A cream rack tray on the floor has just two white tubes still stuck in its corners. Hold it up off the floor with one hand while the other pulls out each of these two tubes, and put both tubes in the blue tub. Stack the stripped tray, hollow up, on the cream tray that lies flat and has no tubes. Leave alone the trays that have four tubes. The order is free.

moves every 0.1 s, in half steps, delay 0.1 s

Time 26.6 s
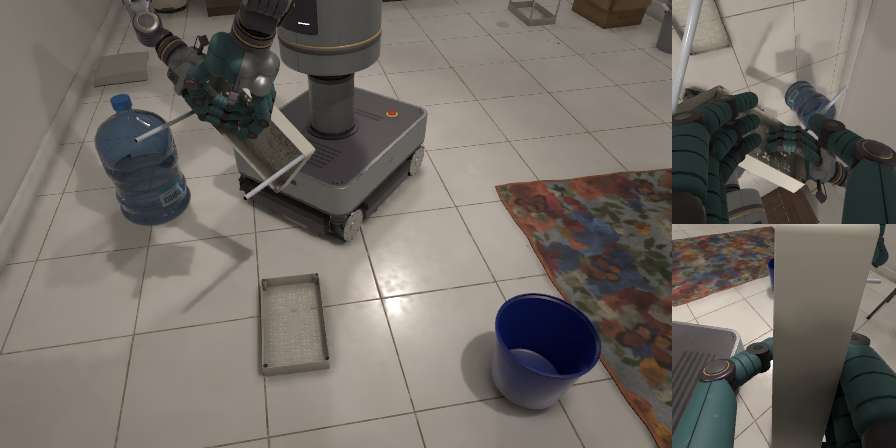C543 R423677559570552452449489414000t500482732i537509731m500507730r463505729e329561681 L427650508459587527410457502076t500553732i537449734m500449735r463449734e502476526

L451532529474528508500
L451532529475528506500
L449532529475528506500
L451532529474528508500
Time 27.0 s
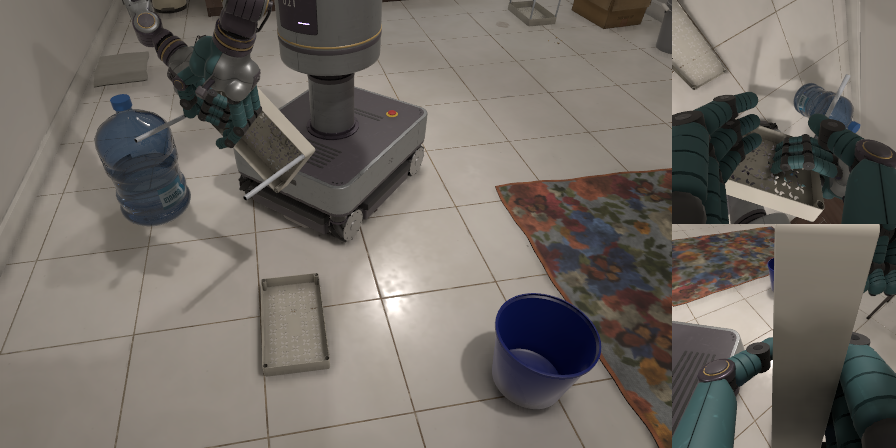C543 R423677559570552452449489414000t500482732i537509731m500507730r463505729e329561681 L415658514460590518416456532076t500553732i537449734m500449735r463449734e496482525

L455530528476526509500
L473518516485514506500
hold
hold
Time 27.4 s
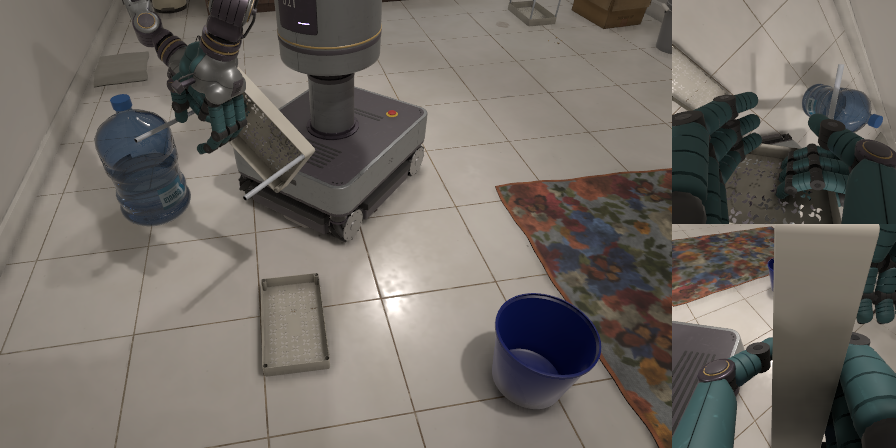C543 R423677559571552452449489414000t500482732i537509731m500507730r463505729e329561681 L407664518459590513424458550076t500553732i537449734m500449735r463449734e493486524

L504496501500500500500
L502498500500500500500
hold
hold
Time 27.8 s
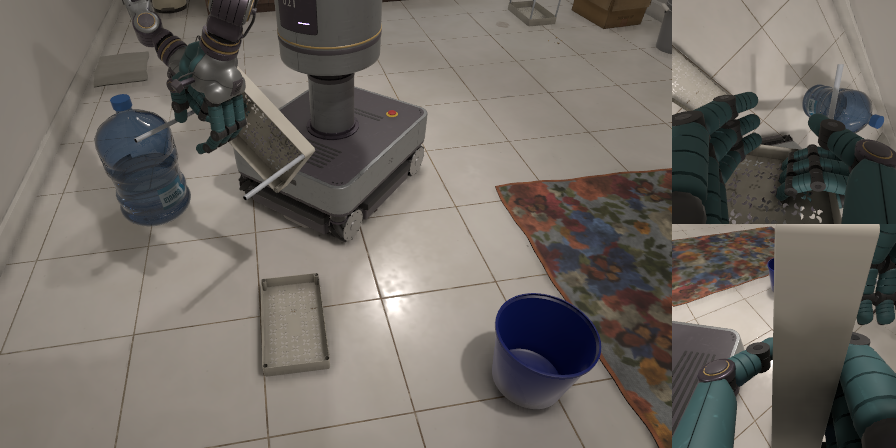C543 R423677559571552452449489414000t500482732i537509731m500507730r463505729e329561681 L407664518459590512424458551076t500553732i537449734m500449735r463449734e494486524

hold
L474486514502502500500t500494500i500505500m500506500r500505500
L445474526502502498500t500488500i500511500m500511500r500511500
L422466537503504496500t500488500i500512500m500512500r500512500
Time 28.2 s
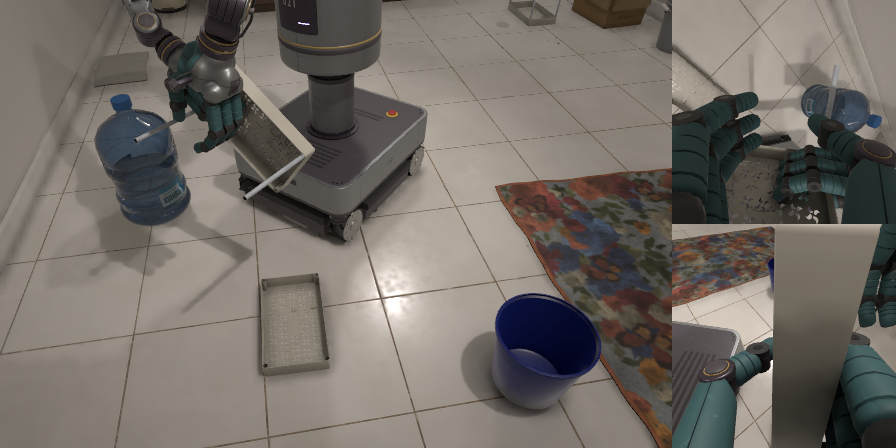C543 R423677559570552452449489414000t500482732i537509731m500507730r463505729e329561681 L403663519458590514425457550071t500551732i537451734m500452735r463451734e493486524

R500496502 L420468536503504496500t500487500i500512500m500512500r500512500
L424480535t500488500i500511500m500512500r500512500
L432492532502504498500t500497499i500501500m500501500r500501500
R502496500 L445508530t500489497i500505499m500505499r500505499e447522518
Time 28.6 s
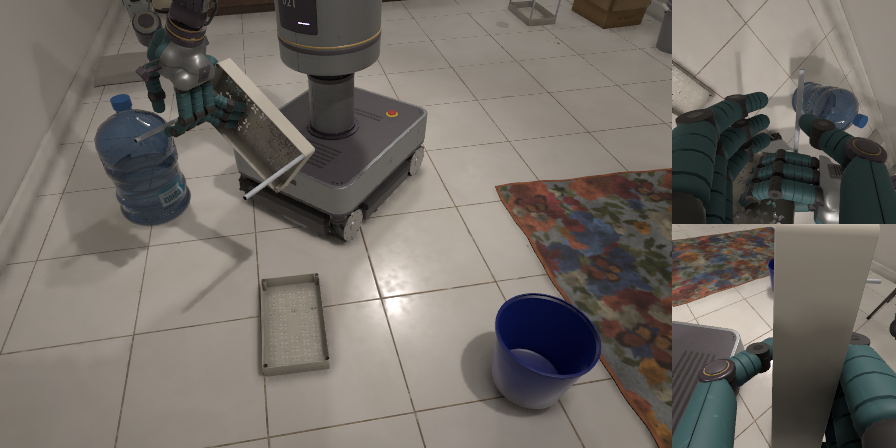C543 R423677559571552452449489414000t500482732i537509731m500507730r463505729e329561681 L388658527461591517425458551042t500537732i537466734m500467735r463466734e477482532

L456516522500502500500t500497500i500503500m500503500r500503500e460528508
L477514515t500495499i500503500m500504499r500503500e478524501
Lt500488497i500506499m500507499r500507499e495514495
Lt500500501i500502501m500501501r500501501
